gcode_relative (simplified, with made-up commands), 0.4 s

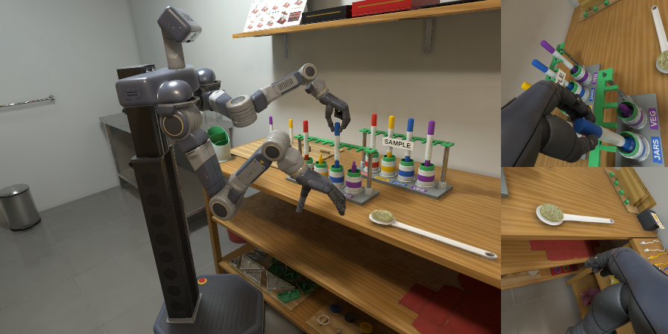R 481 -322 130, 0 0 -100, 100 0 0, 96, tips 15 -12 123, 21 106 124, 4 106 125, -13 107 122, -28 104 102. L 601 72 260, 1 0 -100, -97 26 -1, 13, tips 15 -32 125, 24 -59 126, 6 -59 125, -10 -43 56, -22 -42 51. Base. Camera 383 -1173 602, -10 93 -36, 99 7 -9

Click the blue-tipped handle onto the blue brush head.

T2 G91 G1 X0.3 Y-0.2 Z-8.9 A0.0 B0.0 C0.0 S0.0
T2 M100 (thumb) 1.4 -11.5 -5.8
T2 M100 (index) -1.8 7.0 -3.7
T2 M100 (middle) -0.1 6.6 -2.6
